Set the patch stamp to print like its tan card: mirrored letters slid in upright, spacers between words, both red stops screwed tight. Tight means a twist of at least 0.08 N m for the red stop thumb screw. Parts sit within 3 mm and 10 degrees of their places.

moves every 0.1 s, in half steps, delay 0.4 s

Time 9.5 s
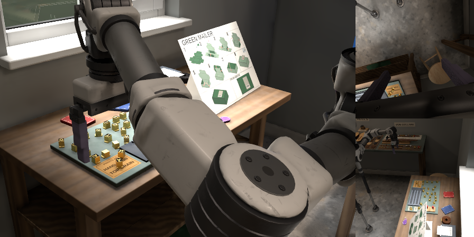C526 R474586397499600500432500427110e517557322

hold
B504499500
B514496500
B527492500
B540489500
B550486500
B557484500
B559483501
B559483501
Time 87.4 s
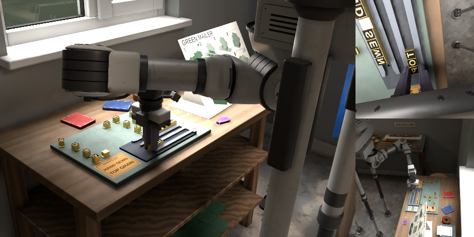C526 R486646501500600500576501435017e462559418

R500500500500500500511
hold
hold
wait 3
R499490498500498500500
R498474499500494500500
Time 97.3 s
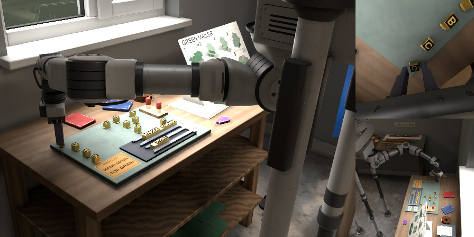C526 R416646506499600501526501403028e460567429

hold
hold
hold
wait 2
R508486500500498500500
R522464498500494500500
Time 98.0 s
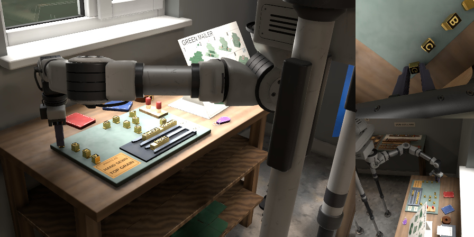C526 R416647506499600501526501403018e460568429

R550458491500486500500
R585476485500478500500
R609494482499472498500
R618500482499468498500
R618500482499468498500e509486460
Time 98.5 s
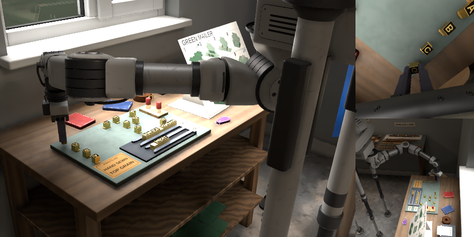C526 R420642506499600501529501404017e460566427

R618500482499468498500e508492464
R618502482499468498500
R618502482499468498500
R609500482499470498500
R595500484500474500500
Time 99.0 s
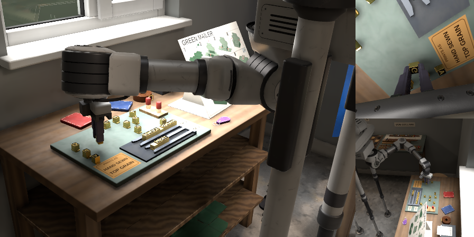C526 R449641501499600501553501416017e462559415

R569508488500482500500
R542522494499490498500
R520528498499494498500
R506522500
R500512500
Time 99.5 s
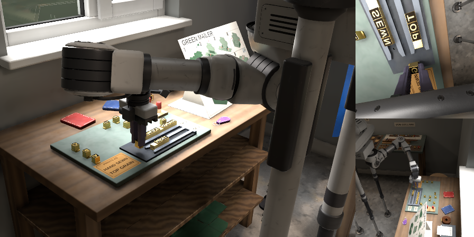C526 R479642496498600501575502433017e464556411

hold
hold
R510504512
R520502523
R523502529
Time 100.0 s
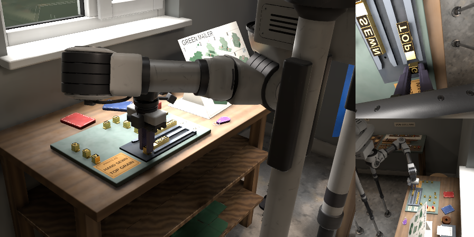C526 R481646496499600500576501435017e463558412

R521502527
R516500518
hold
hold
hold
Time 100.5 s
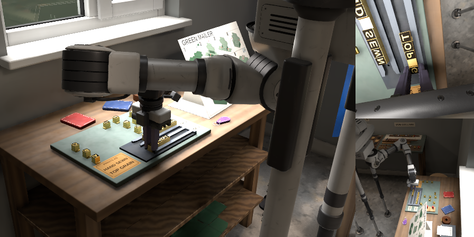C526 R485646500499600500576501435017e462559417

R500502500500500500511
hold
hold
hold
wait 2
R498490501
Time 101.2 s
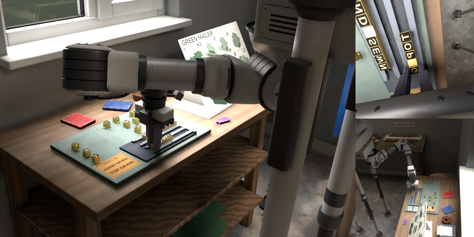C526 R486646502499600500576501435017e461559419

R498472501
R498468507
R494482521500496500500
R481496549500490500500
R468502583500484500500
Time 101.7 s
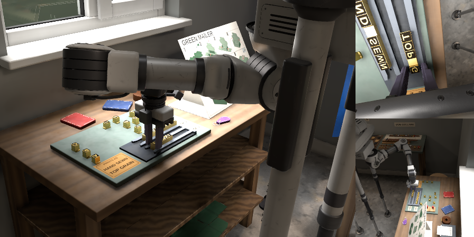C526 R486645502499600500576501435028e461559419

R461500606500482500500
R459500613500480500500
R457500613500480500500
R456500611500480500500
R457500613501480502500
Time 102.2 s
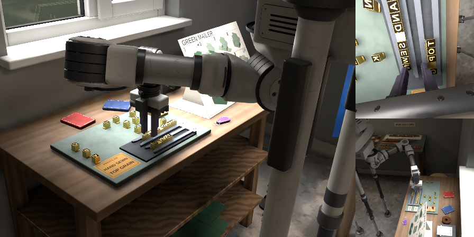C526 R481641515499600500582501442028e461558428

R459500613502478501500
R463500599502482501500
R472500573501486502500
R482500545501492502500
hold
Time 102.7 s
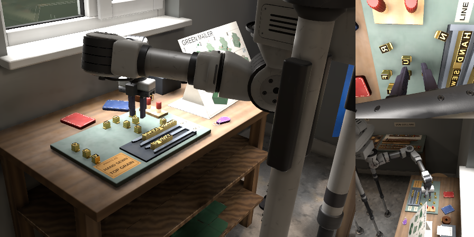C526 R469641549500600500592500460028e464564460

R497500503
hold
hold
R500518500500504500500
R501534502500506500500
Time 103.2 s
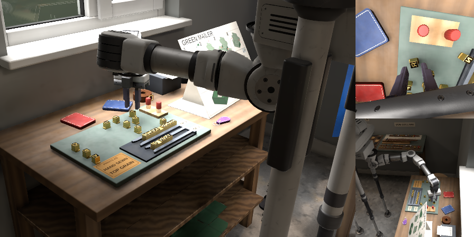C526 R465641559499600500594501467028e468566470

R501532502
R500520500500502500500
hold
R500502500
hold
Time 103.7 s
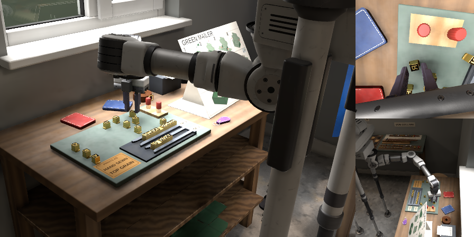C526 R465645560499600500593501464028e468567471

hold
R500500500500500500472
hold
hold
hold
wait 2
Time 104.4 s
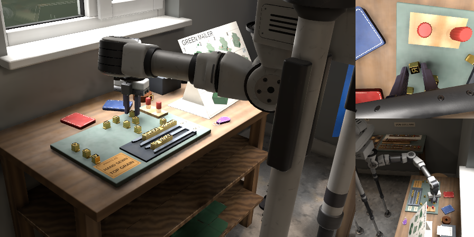C526 R464647560499600500593501464028e468569471

R502486491
R508462477500504500500
R513454446500508500500
R524468407500514500500e470474407
R530486383499518498500
R532496376499518498500
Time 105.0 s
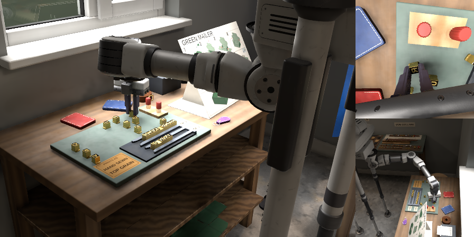C526 R465646559499600500593501463017e467568470

R532498376499518498500
R534502375499518498500
R534502375499518498500
R533500373498520501500
R529500389498516501500
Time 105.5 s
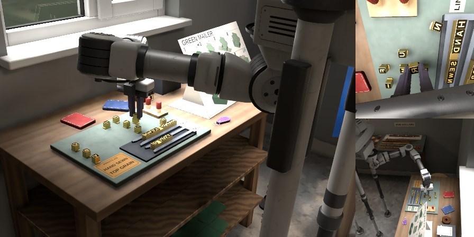C526 R472639532499600501587502450017e460560440

R522502418499512498500
R514514450499508498500
R506532477
R501538496
R501528502
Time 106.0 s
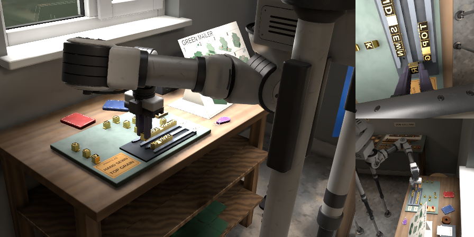C526 R479639502498600501578502438017e462556417

R498512501
hold
hold
R510504512
R520504523
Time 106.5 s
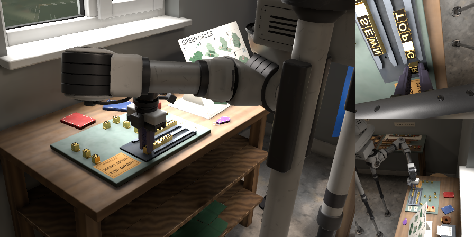C526 R481646496499600501576501435017e463559412

R525502528e492512536
R523502527e493512531
R516502518e496508520
hold
hold
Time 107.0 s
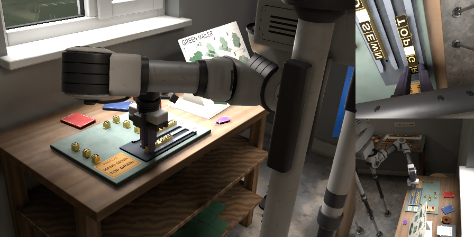C526 R483646498499600501576501435017e462559415

hold
R500502500500500500511
hold
hold
hold
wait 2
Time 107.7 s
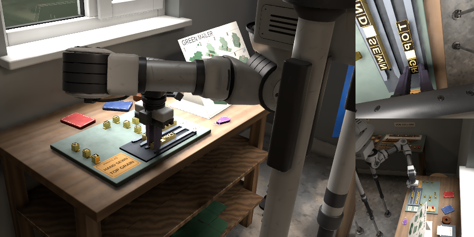C526 R486646502499600501576501435017e461561419

R500494500
R496474499
R488458495
R462468484500502500500
R433488472500504500500
R408498463500504500500
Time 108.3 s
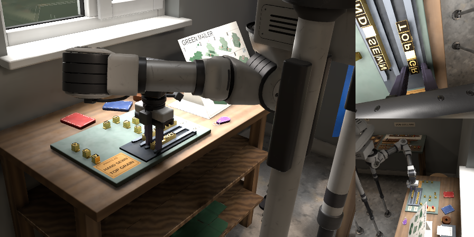C526 R486645502499600501576501435028e462559418

R393500457500506500500
R388500454500506500500
R393502455500506500500
R414508463500504500500
R440510474500504500500
